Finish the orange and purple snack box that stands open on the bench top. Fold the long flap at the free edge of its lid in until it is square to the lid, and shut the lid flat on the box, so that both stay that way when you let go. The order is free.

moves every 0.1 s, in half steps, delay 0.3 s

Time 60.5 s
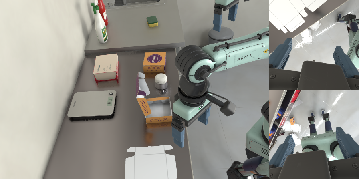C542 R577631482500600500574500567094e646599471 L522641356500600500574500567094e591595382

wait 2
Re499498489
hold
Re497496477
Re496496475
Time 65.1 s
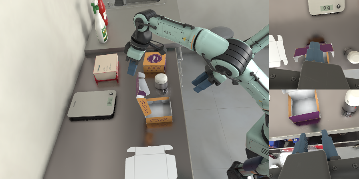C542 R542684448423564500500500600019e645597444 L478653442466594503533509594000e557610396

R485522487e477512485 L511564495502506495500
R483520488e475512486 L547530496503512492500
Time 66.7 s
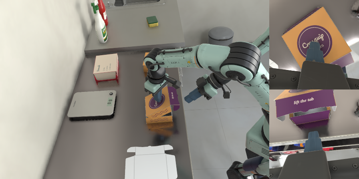C542 R533695442423564500500500600000e631605437 L502688439499599514569491572000e560608387

hold
hold
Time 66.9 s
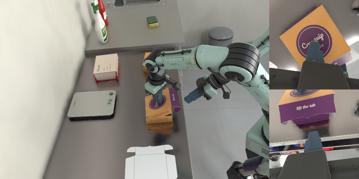C542 R533695442423564500500500600000e631605437 L503689439500599514570490571000e559608387

R496502500 L500516500
R491502500 L500530500
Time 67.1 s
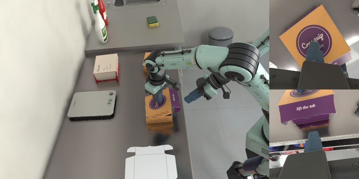C542 R533695442423564500500500600000e631605437 L503689439500599514570490571000e559608387

R485506501 L500540500
R478506500 L500538500
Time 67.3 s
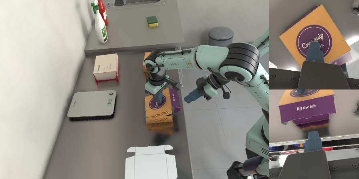C542 R533695442424565500500500600000e631605436 L503689439500599514570490571000e559608387

R470508499498498501500 L500530500
R466510499 L500522500
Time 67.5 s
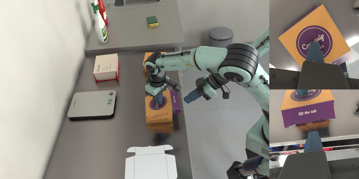C542 R532696442424565500500500600000e630605436 L503692439500599514570490571000e559609387

R464516500
R464522500
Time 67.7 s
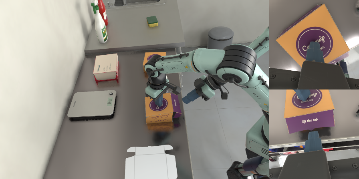C542 R530696442424565500500499600000e629606436 L503695439500599514570490571000e558610387

R466526499 L497504499
R467528501
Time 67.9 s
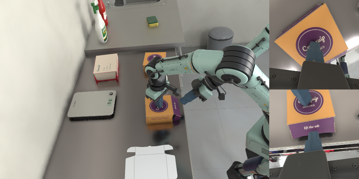C542 R527697442423564499499500600000e627607437 L503697439500599514570490571000e557610387

R473528500
R475526499 L497504499
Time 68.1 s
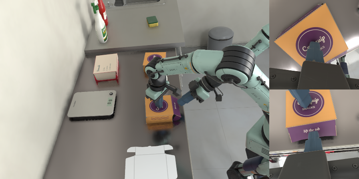C542 R525699441423564499499500600000e624609438 L503697439499599514570490571000e557610387

R479520499 L497504499
R484516499 L496504500
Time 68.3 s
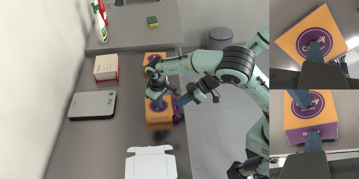C542 R522701442423564499499500600000e622611438 L503697439499599514570490571000e557610387

hold
hold
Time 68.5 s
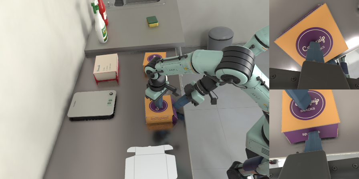C542 R520703441423564499499500600000e619613438 L503697439499599514570490571000e557610387

hold
hold
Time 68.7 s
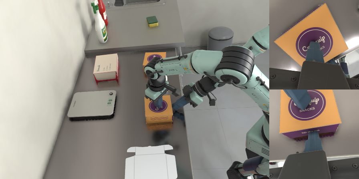C542 R519704441423564499499500600000e618614437 L502697439499599514570490571000e556610387

R513496503
R529490504500500500514 L500500500
R547478510 L502484499
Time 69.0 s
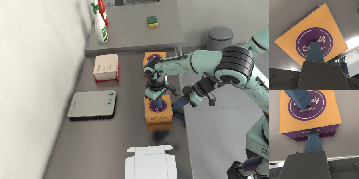C542 R519705441423564499499500600000e617615437 L502697439499599514570490571000e556611387

R559466515500500500540 L503462496500500500528
R561452528500500500540 L508436485
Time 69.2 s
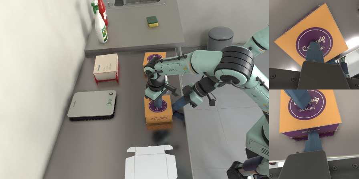C542 R519704441423564499499500600002e617615437 L502697439500599514570490571000e556611387

R558442531500500500540 L515420468500500500540
R551436539500500500540 L525418447500500500540
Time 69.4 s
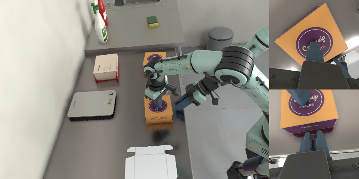C542 R523703442423564499499500600028e620613437 L502696439500599514570490571000e556611387

R546436538 L532426435500500500539
R538444535 L532440435
